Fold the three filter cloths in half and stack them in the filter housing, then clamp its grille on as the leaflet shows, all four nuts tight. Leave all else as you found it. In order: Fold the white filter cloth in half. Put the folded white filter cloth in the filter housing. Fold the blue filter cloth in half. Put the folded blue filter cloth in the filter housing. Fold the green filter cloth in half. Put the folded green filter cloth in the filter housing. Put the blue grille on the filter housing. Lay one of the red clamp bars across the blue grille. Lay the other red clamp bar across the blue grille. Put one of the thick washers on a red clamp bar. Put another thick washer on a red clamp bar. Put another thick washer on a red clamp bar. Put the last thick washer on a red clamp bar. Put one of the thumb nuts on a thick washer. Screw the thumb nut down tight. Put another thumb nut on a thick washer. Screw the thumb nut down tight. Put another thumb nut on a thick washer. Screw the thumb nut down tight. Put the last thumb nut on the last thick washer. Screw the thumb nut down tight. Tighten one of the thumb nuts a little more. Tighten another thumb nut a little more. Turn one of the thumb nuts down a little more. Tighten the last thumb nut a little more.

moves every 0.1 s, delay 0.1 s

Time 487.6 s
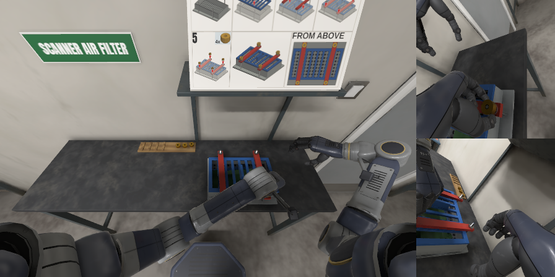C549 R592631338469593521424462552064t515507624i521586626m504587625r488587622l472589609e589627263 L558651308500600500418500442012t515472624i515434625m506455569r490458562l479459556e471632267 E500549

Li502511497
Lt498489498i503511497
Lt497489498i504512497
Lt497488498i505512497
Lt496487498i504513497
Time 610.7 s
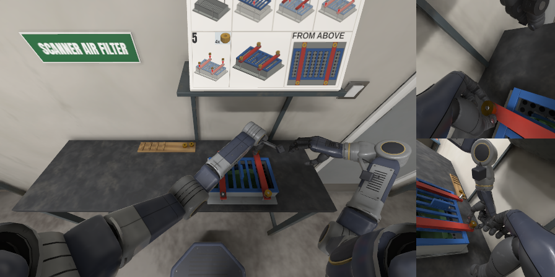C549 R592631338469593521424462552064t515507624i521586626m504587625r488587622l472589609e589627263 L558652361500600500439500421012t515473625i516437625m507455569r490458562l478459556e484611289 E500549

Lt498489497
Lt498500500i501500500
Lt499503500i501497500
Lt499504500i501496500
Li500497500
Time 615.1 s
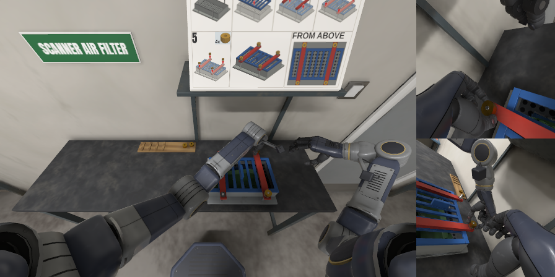C549 R592631338469593521424462552064t515507624i521586626m504587625r488587622l472589609e589627263 L558652361500600500439500421015t516475624i515435625m507455569r490458562l478459556e484611289 E500549

hold
Lt500501500
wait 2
Li500499500m500500501
Lt499499501i500498500m500500502r500500502l500500502
hold
Lt499496500i500506500m500501504r500502504l501502503
Lt499494500i499506500
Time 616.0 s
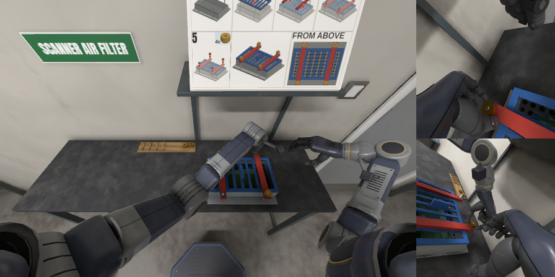C549 R592631338469593521424462552064t515507624i521586626m504587625r488587622l472589609e589627263 L558652361500600500439500421017t515476625i515432626m507456572r490459565l478460558e484611289 E500549

Lt500494500i500506500
Lt500498499i500503499
Lt500493498i501508498m500500499r500500499l500500499
Lt501488497i502512497m500500497r500500497l500500497
Lt501486497i502514496l501500497
Lm500500497r500500497
Lt501485496i502514496m500500497r500500497l501499497
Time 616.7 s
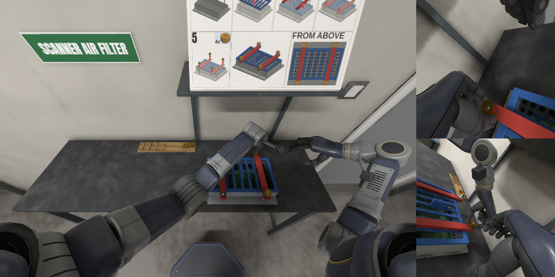C549 R592631338469593521424462552064t515507624i521586626m504587625r488587622l472589609e589627263 L558652361500600500439500421012t515473625i515437626m507456572r490460564l479461557e484611289 E500549

Lm500500497
Lm500500497r500500497l500500498
Lm500500497r500499497l500500498
hold
Lt502486496m500500497r500499497l500499498
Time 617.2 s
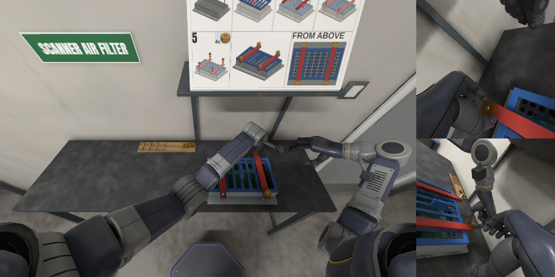C549 R592631338469593521424462552064t515507624i521586626m504587625r488587622l472589609e589627263 L558652361500600500439500421012t515473624i515437626m507456567r490460560l479461554e484611289 E500549

hold
Lm500500497r500499498l500499499
hold
hold
Lm500499499r499498499l500499499
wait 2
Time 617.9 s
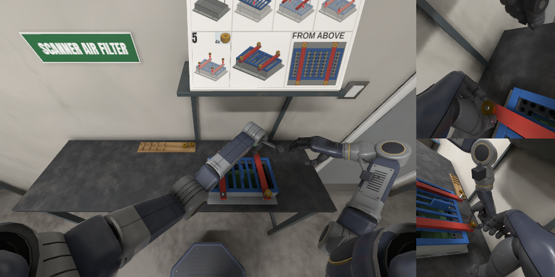C549 R592631338469593521424462552064t515507624i521586626m504587625r488587622l472589609e589627263 L558652361500600500439500421012t515473624i515437626m507455563r490457556l478459551e484611289 E500549

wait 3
L498499498
hold
L498499499
hold
Lt501485496
Lt500495499i501505499m500500501r500500501l500500501
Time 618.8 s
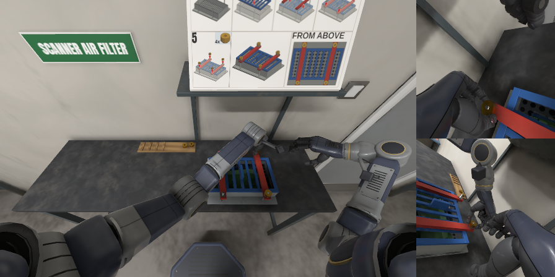C549 R592631338469593521424462552064t515507624i521586626m504587625r488587622l472589609e589627263 L558652361500600500439500421012t515473624i515436626m507455562r490457556l478458551e483611289 E500549

Lt500505500i500495500m500500502r500501502l500501502
Lm500500503r500501502
Lr500501502l501501502
Lm500500502r500500502
Lm500501502
Lt500498500i500502500r500500501l500500501
Lt501493499i501507499m500500502r500500501l500500501
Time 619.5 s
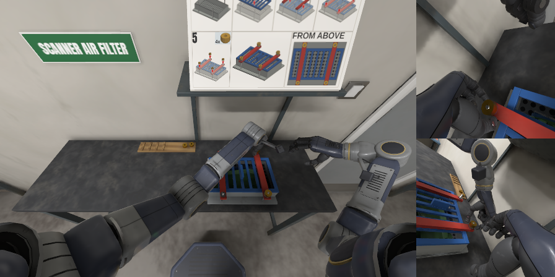C549 R592631338469593521424462552064t515507624i521586626m504587625r488587622l472589609e589627263 L558652361500600500439500421018t515477624i515432626m507456567r490458559l478460554e484611289 E500549

Lt501486497i502514497r500500501
Lt501483497i502517496r500500501
Lt497485497i502516496l501500501
Lr500500501
Lt497485496i503516495m500500501
Lt497484496i504517495
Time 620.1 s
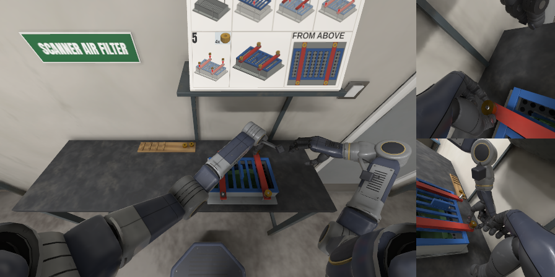C549 R592631338469593521424462552064t515507624i521586626m504587625r488587622l472589609e589627263 L558652361500600500439500421011t514472624i516436626m507456568r490458561l478460555e484611289 E500549

L498499499t497483496i505517495
Lt498482497
Lt499482497i502518495
Lt501482497i500518495
Li498518495
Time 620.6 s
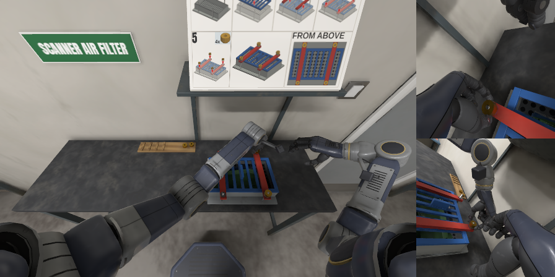C549 R592631338469593521424462552064t515507624i521586626m504587625r488587622l472589609e589627263 L558652361500600500439500421006t505468624i526439626m507456569r490458561l479460555e483611289 E500549

Lt495499500i502502500
Lt494502500i503499500
Lt495503500i503498499
Lt501506500i499496499
Lt509508500i492493500
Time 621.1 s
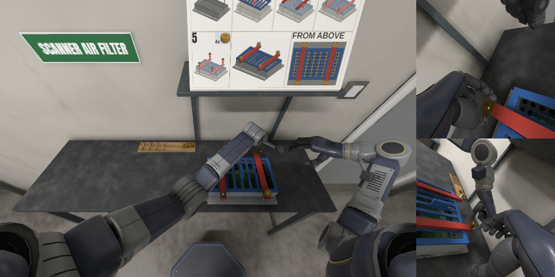C549 R592631338469593521424462552064t515507624i521586626m504587625r488587622l472589609e589627263 L558652361500600500439500421006t498469624i532440626m507456569r490458561l479460555e483611289 E500549

Lt514508500i486493500
Lt513506500i487495500
Lt508498499i492502499
Lt504489498i498511498
Lt502483497i501517497
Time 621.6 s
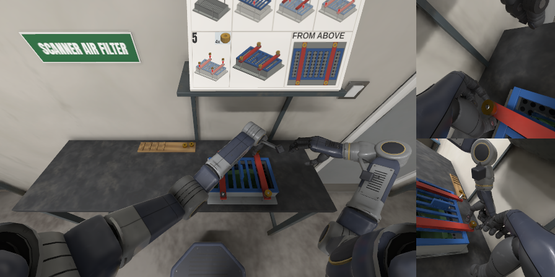C549 R592631338469593521424462552064t515507624i521586626m504587625r488587622l472589609e589627263 L558652361500600500439500421015t514475624i516434625m507456569r490458561l479460555e484611289 E500549

Lt498485497i502516496
hold
Lt498485496i504516495
Lt497485496
Lt497484496i504516495
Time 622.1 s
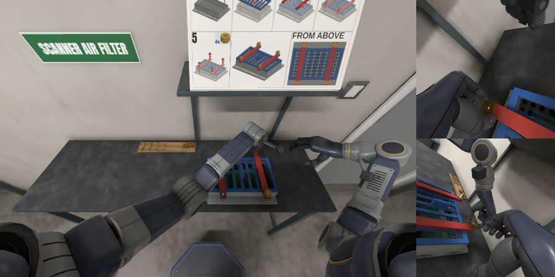C549 R592631338469593521424462552064t515507624i521586626m504587625r488587622l472589609e589627263 L558652361500600500439500421011t513472624i516437626m507456569r490458561l479460555e483611289 E500549

Lt497483497i503517495
Lt497482497i503518495
Lt498481497
Li499518494
Lt495497499i503504499
